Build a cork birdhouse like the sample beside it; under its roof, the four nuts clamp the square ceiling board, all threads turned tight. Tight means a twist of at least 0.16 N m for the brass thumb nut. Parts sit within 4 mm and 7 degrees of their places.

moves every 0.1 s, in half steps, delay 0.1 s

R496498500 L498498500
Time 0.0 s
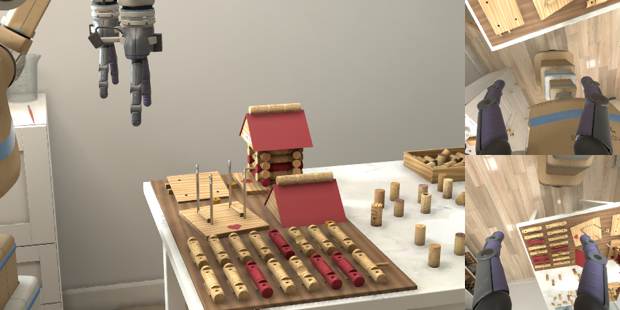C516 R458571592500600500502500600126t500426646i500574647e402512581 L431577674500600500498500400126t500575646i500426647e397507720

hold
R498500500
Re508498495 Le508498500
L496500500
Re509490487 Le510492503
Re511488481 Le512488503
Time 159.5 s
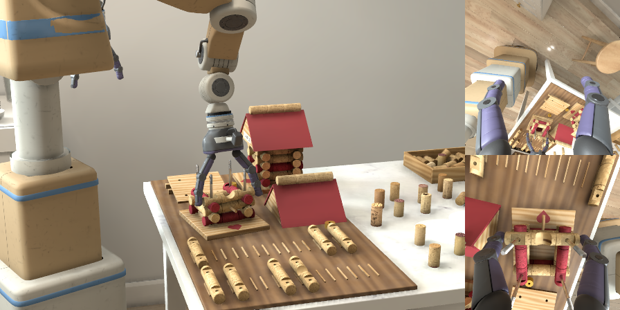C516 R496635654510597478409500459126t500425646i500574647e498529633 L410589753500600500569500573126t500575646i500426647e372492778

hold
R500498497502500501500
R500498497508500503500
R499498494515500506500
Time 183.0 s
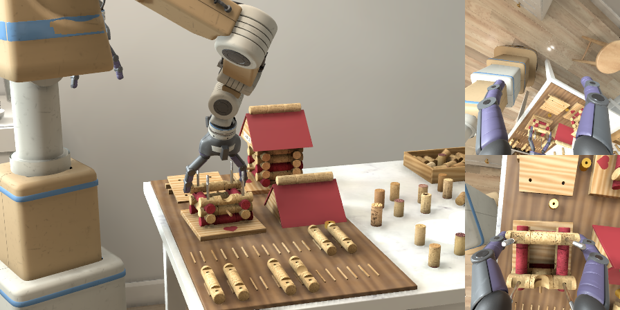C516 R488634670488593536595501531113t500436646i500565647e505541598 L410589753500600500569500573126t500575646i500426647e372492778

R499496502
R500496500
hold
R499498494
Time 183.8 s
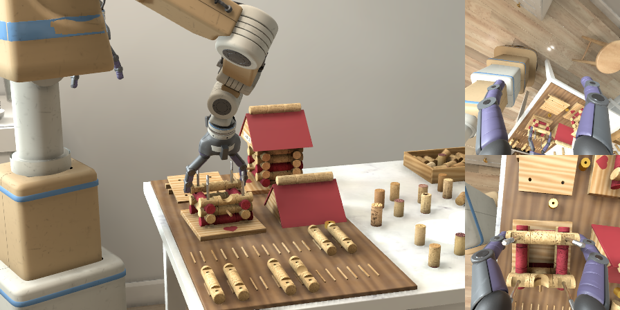C516 R488634670489593536595500531113t500436647i500565647e505541598 L410589753500600500569500573126t500575646i500426647e372492778

R499498502
R502498501
R502498497
R501498496
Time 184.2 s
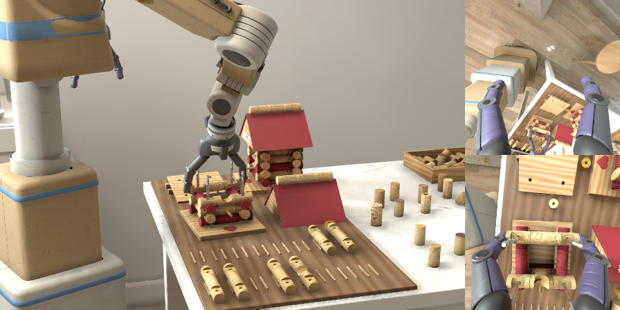C516 R488635671488593536595500531113t500435646i500565647e505541598 L410589753500600500569500573126t500575646i500426647e372492778

R498498496
R495498496
R494498498
R498500499
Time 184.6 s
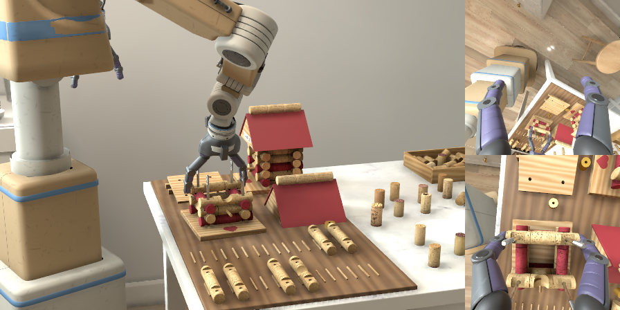C516 R488635670489593536595500531113t500436647i500565647e505541598 L410589753500600500569500573126t500575646i500426647e372492778

R498502499
R500504500
R498504499
R500502497
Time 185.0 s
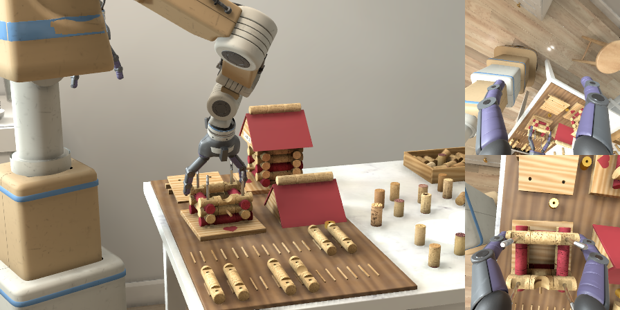C516 R488636670489593536595500531113t500436646i500565647e504542598 L410589753500600500569500573126t500575646i500426647e372492778

R500500497
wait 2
Rt500524502i500461501
Rt500506501i500491502
Rt500498500i500502500
Rt500497500i500503500
Rt500496501i500504501
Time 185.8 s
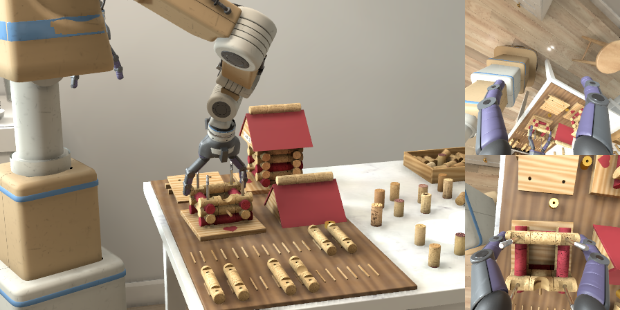C516 R488636670489593536595500531118t500433646i500568647e504542598 L410589753500600500569500573126t500575646i500426647e372492778

Rt500497500
Rt500496500i500500501
Rt500498500i500499500
Rt500499500i500499499
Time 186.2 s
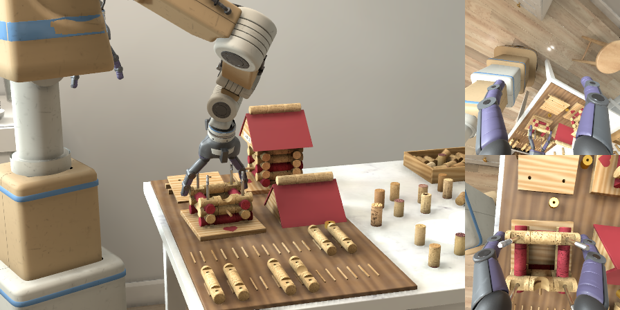C516 R488636670489593536595500531125t500428646i500570648e504542598 L410589753500600500569500573126t500575646i500426647e372492778

Ri500501499
R500490497
R501468496500498500500
R504448488500492500500
R511442468500480500500
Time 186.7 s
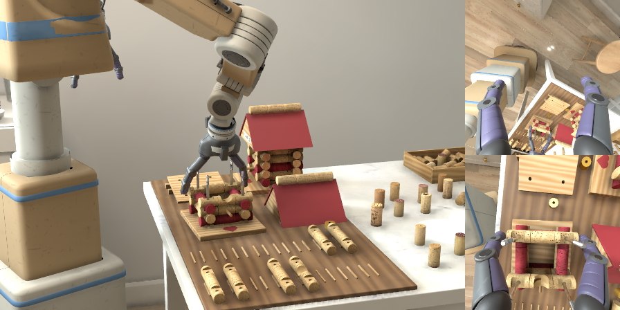C516 R489632670488593536595500532125t500428646i500571647e506539596 L410589753500600500569500573126t500575646i500426647e372492778

R519452447500468500500e522452467
R527476430500462500500
R530498423499460502500
R531510418499460502500
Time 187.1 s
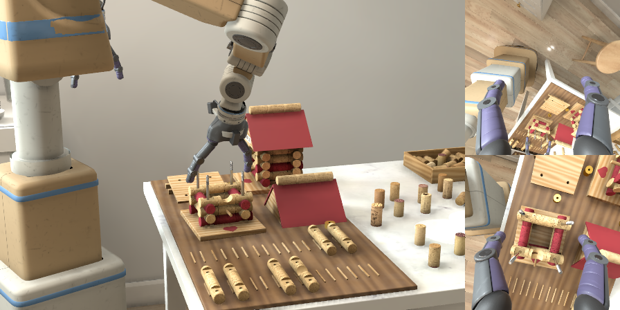C516 R493625658481593532585499553126t500428646i500571647e509530587 L410589753500600500569500573126t500575646i500426647e372492778

R531512418500460500500
R530512420500462500500
R531512418500462500500
R531512418500460500500
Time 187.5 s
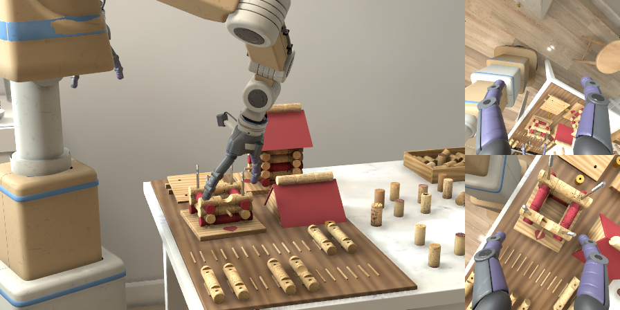C516 R500628641472593525566500575126t500428646i500571647e509528581 L410589753500600500569500573126t500575646i500426647e372492778

R530512423500460500500e504486501
R529512422498462499500e507486508
R529510422498462499500
R530512420498460499500
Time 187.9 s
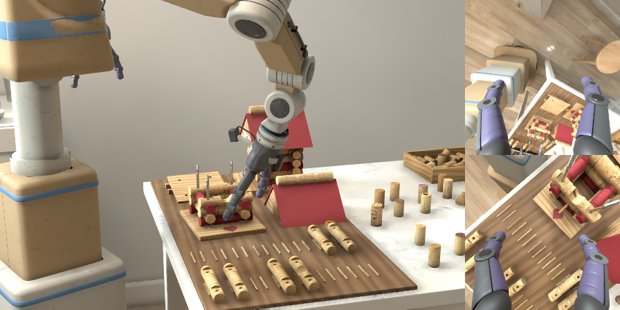C516 R506631624466593516542499591126t500428646i500571647e510525580 L411589753500600500569500573126t500575646i500426647e372492778

R530512420500460500500
R529512422500462500500
R529512422498462499500
R529512422498460499500
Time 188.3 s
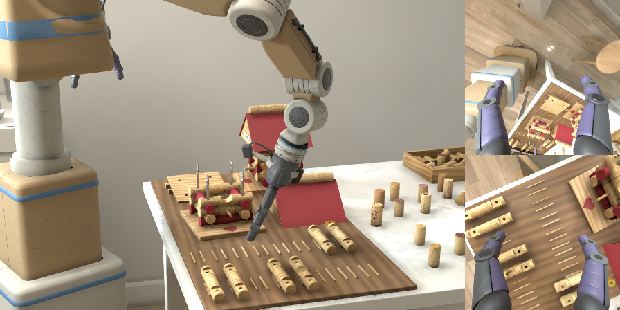C516 R513634606462592506515499599126t500428646i500571647e510525581 L411589753500600500569500573126t500575646i500426647e372492778

R529510424498460499500
R529510424498462499500e494526521
R523512435498466499500e490534520
R512516454500476500500e490536523
